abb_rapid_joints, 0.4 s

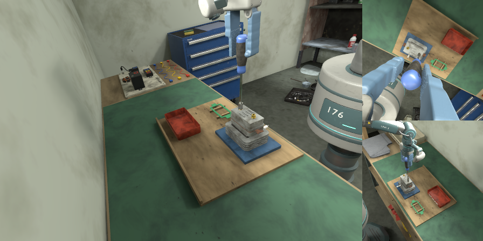R joints 20 16 102 0 63 154, 503 -169 1159, -1 1 -100, 10 -99 -1, 43. Torso joints 243. Base. Camera 863 238 1317, -29 -77 -57, -87 46 -16
MoveAbsJ [19.8,16.1,101.7,0.3,62.6,154.2], vmax, fine, tool0;
g_MoveTo 43.2;
Set_torso [243.3];
Set_base [0.0,0.0,0.0];

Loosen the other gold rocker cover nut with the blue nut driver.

MoveAbsJ [19.7,15.6,102.3,0.1,62.6,165.9], vmax, fine, tool0;
